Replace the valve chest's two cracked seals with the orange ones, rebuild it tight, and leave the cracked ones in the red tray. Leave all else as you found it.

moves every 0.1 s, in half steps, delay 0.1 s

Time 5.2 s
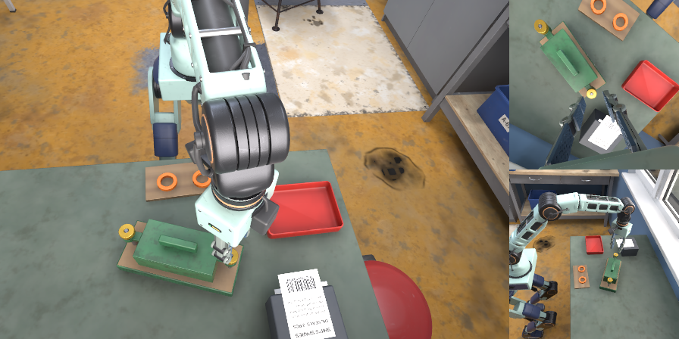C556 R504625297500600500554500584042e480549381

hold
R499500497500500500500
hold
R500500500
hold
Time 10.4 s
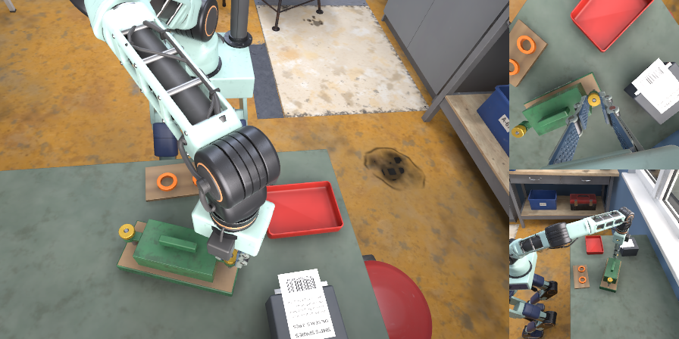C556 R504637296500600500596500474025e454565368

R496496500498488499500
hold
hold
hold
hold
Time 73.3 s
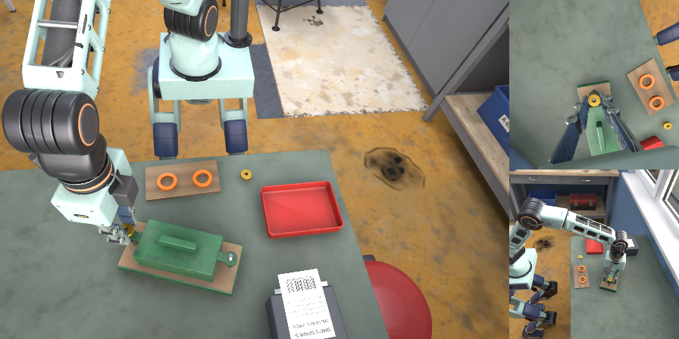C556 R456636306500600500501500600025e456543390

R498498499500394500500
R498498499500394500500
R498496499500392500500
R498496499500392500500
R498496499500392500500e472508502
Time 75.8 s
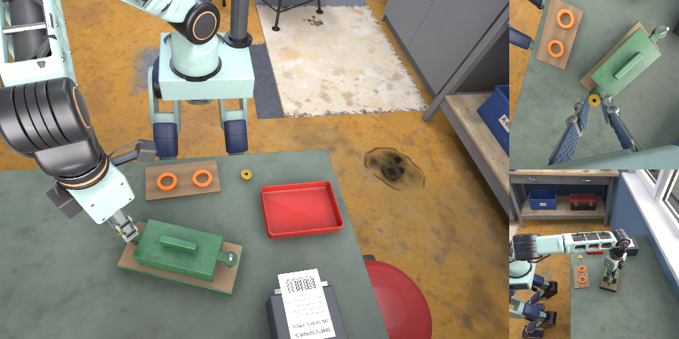C556 R455633306500600500576500435025e427557389

R455490504500536500500
R451520504500538500500
R457550505500532500500
R464578504502528501500
R470592502500524500500
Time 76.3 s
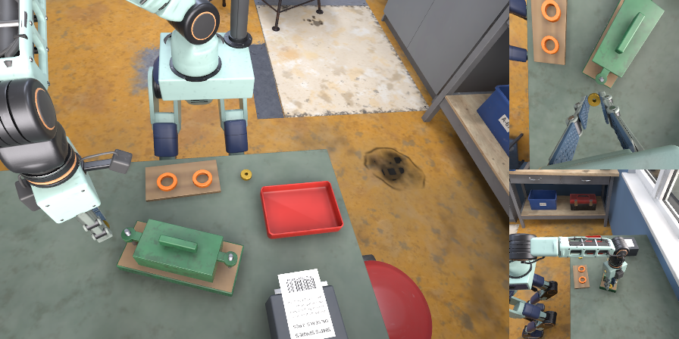C556 R444638307500600500554500416025e425556392

R477590502500518500500e478526491
R483572503499512502500e480524490
R493550501
R498530499
R500514500500502500500
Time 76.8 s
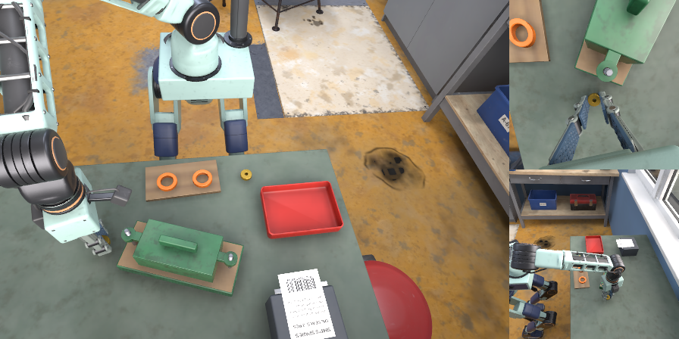C556 R439657307499600500543500410025e420562389

R500504500500502500517
hold
hold
hold
hold
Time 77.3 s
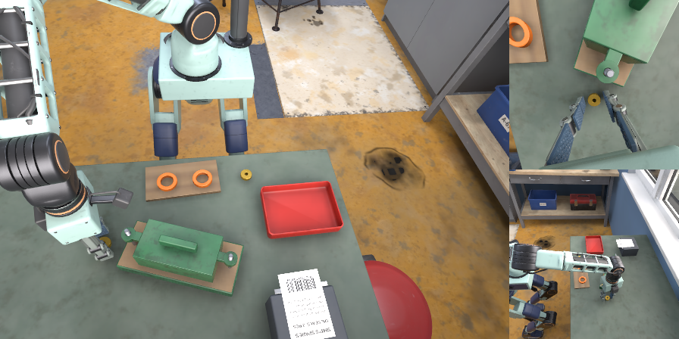C556 R440658307499600500542500409042e420562389

hold
R500486500
R502466501500500500494
R509438500500504500500
R521420499501510498500
R537410494500516500500
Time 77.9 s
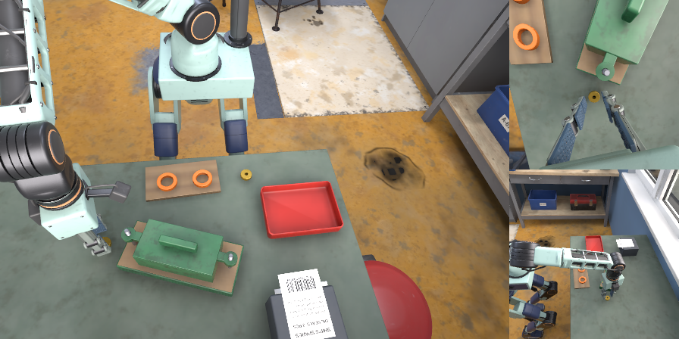C556 R440651307499600500541500409036e422559390

R552414491500522500500
R573434488500532500500e544480489
R588456486501540498500
R598474485501544498500
R600484484500544500500
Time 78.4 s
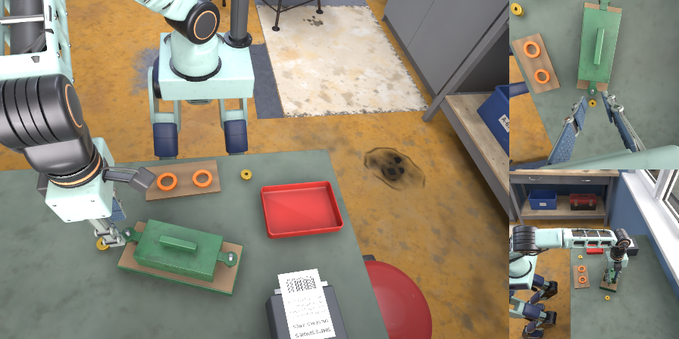C556 R456631305500600500517500401036e433552389

R589494485500540500500
R573498488500534500500
R549502492501524498500
R530502495501514498500
R513502497
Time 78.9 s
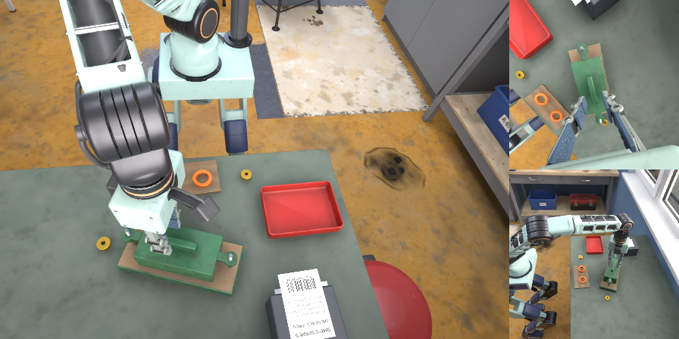C556 R478629301499600500483500401036e446552383

hold
hold
R500500500
hold
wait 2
R502510501
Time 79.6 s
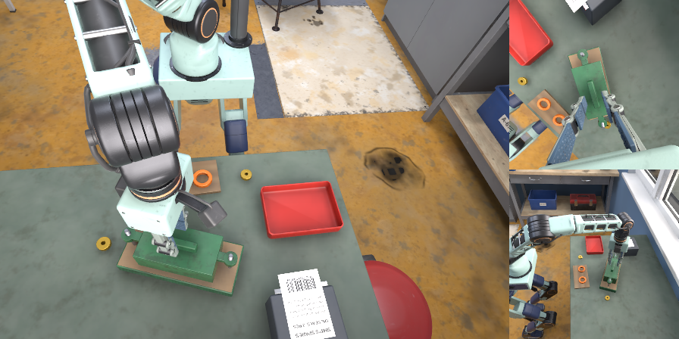C556 R480630301500600500481500402036e447552382

R504520502
R504530502e491506495
R504532502e491508495
R502526501e495506497
R502518501e496504498
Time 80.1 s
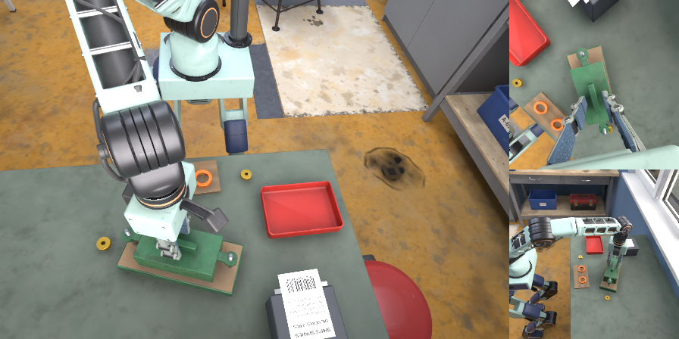C556 R480636301500600500480500402036e445553381

R500508500
R500504500
hold
hold
R500498500499500502464
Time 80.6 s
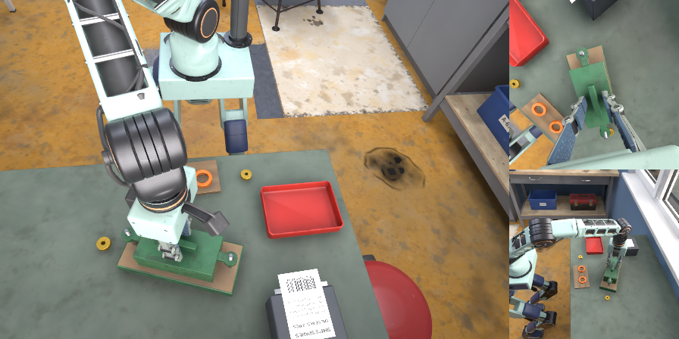C556 R480638302500600500481500402036e445554381

hold
hold
hold
hold
hold
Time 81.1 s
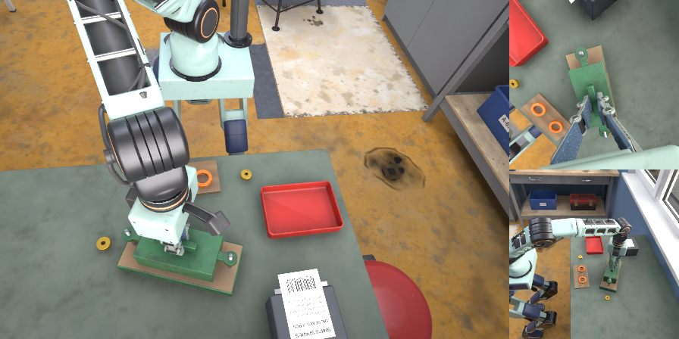C556 R480638301499600500481500402014e445553381

hold
hold
R500486500
R499468502
R499442502
R499424502498500499500
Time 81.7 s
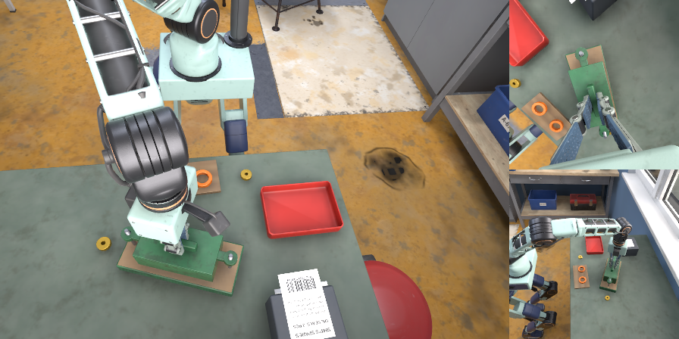C556 R480636301499600501481500402013e446553381

R496412500498502499500
R484418496498504499500
R457442487499510502500
R430468480500516500500
R408484473500520500500e472522488
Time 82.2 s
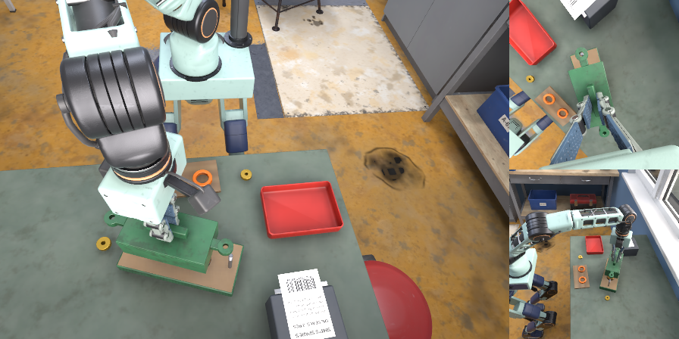C556 R476618300500600500477500403013e448550383

R400494471500522500500
R404514469499522502500
R409534471499520502500
R419552474497518501500
R428560479497516501500
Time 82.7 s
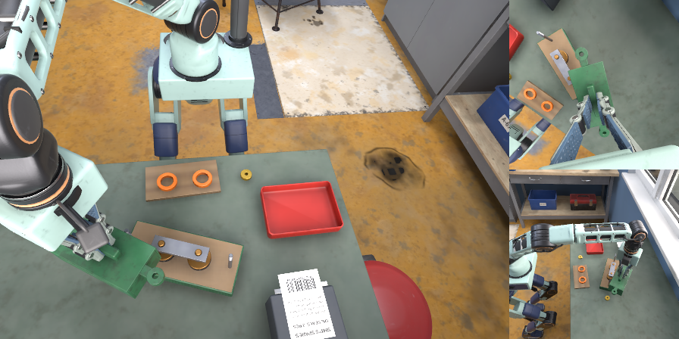C556 R451622292500600501459501409013e440558378

R439556482499514502500
R451550486500512500500
R471546492500508500500
R484546496
R496534500
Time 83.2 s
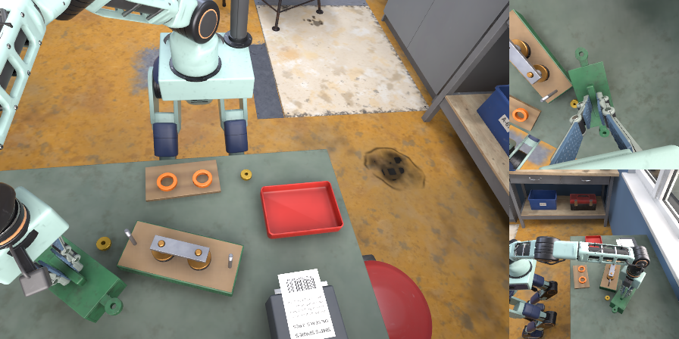C556 R436639287500600500448500415013e434566375

R501516503
R501500503
R501504503500500500522
hold
hold
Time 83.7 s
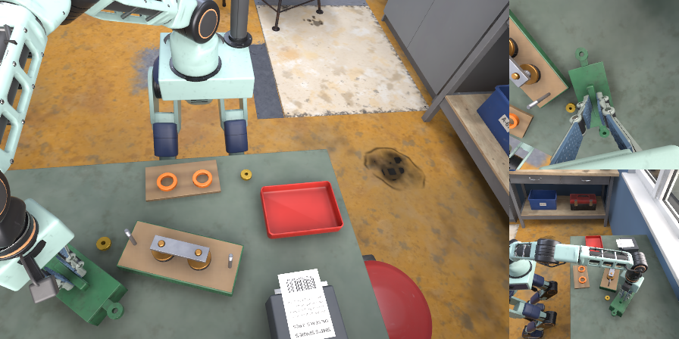C556 R435645287500600500448500415014e433568374

R500504500
hold
hold
hold
hold
R500482500
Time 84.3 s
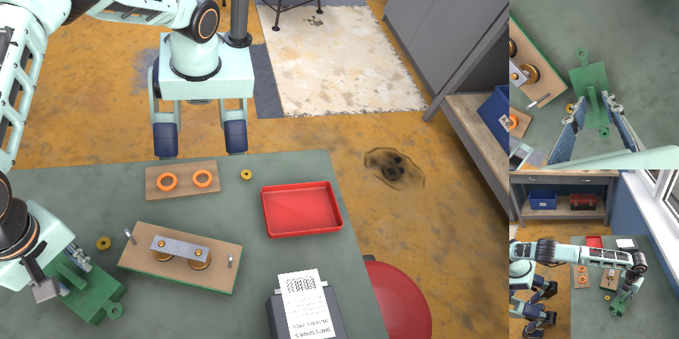C556 R435645287500600500448500415036e433568374

R505464503500498500506
R529450510500494500500e508480511
R556448518500488500500e514470516
R578456524500482500500e521462520
R589468528500480500500e524464519
